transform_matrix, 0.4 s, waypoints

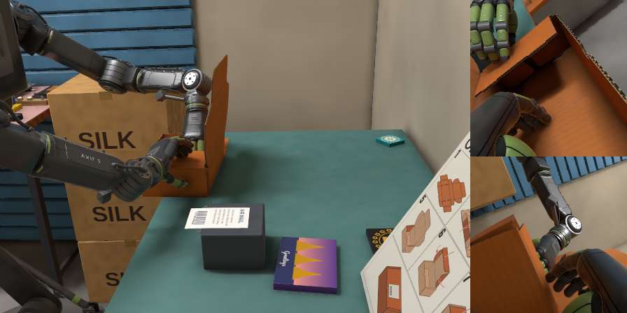R 520 -23 851, 46 63 -62, -22 76 61, 62, tips 15 9 124, 21 89 125, 4 84 125, -13 85 122, -27 87 109. L 515 137 796, 1 -1 -100, -5 100 -1, 84, tips 16 4 124, 21 -94 126, 4 -95 125, -12 -96 122, -27 -96 107. Base. Camera 759 -1042 1297, -10 92 -38, 99 9 -5
right matrix: -0.860 -0.223 0.460 0.520 0.140 0.762 0.632 -0.023 -0.491 0.608 -0.624 0.851; gripper: 0.062; thumb: 0.015 0.009 0.124; index: 0.021 0.089 0.125; middle: 0.004 0.084 0.125; ring: -0.013 0.085 0.122; little: -0.027 0.087 0.109
left matrix: -0.999 -0.049 0.007 0.515 -0.049 0.999 -0.014 0.137 -0.006 -0.014 -1.000 0.796; gripper: 0.084; thumb: 0.016 0.004 0.124; index: 0.021 -0.094 0.126; middle: 0.004 -0.095 0.125; ring: -0.012 -0.096 0.122; little: -0.027 -0.096 0.107
base: 0.000 0.000 0.000

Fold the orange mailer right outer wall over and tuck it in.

right matrix: -0.860 -0.221 0.460 0.520 0.137 0.768 0.626 -0.024 -0.491 0.602 -0.630 0.849; gripper: 0.060; thumb: 0.015 0.010 0.124; index: 0.022 0.083 0.125
left matrix: -0.999 -0.051 -0.004 0.513 -0.051 0.998 -0.024 0.139 0.006 -0.023 -1.000 0.785; gripper: 0.069; thumb: 0.015 -0.002 0.125; middle: 0.004 -0.095 0.126; little: -0.028 -0.095 0.107
